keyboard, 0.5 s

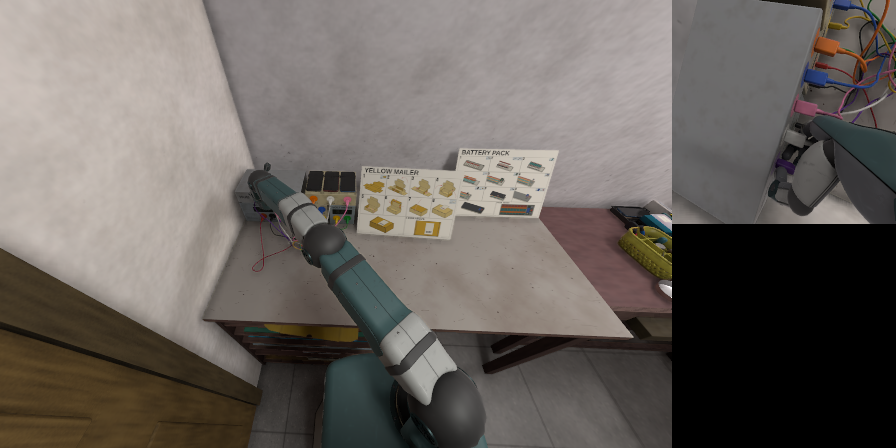R -334 613 703, -75 40 53, 46 89 -1, 5, tips 17 32 107, 18 61 108, 6 44 71. Base. Camera 757, 0 74 68, 100 0 0

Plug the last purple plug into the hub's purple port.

> d36 r27 s84 q5 l2 z8 thumb -1 -2 0 index 0 3 0 middle 0 0 1
